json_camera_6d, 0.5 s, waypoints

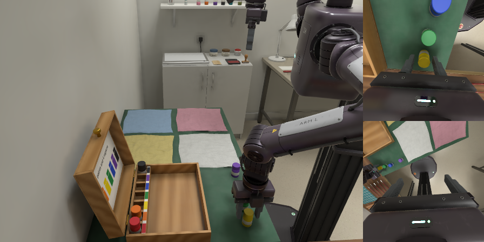R 253 -290 935, 0 87 50, 25 -48 84, 110. L 205 287 780, -1 87 50, 100 -2 5, 47. Base. Camera 681, 1 -87 -50
{"right": {"position": [0.253, -0.290, 0.935], "rotation": [-0.967, -0.129, 0.218, 0.253, -0.483, 0.838], "gripper": 0.110}, "left": {"position": [0.205, 0.287, 0.780], "rotation": [-0.055, -0.501, 0.864, 0.998, -0.019, 0.053], "gripper": 0.047}, "base": [0.000, 0.000, 0.000]}

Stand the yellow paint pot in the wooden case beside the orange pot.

{"right": {"position": [0.253, -0.290, 0.935], "rotation": [-0.967, -0.130, 0.217, 0.253, -0.483, 0.838], "gripper": 0.110}, "left": {"position": [0.205, 0.286, 0.780], "rotation": [-0.055, -0.502, 0.863, 0.998, -0.021, 0.052], "gripper": 0.037}, "base": [0.000, 0.000, 0.000]}
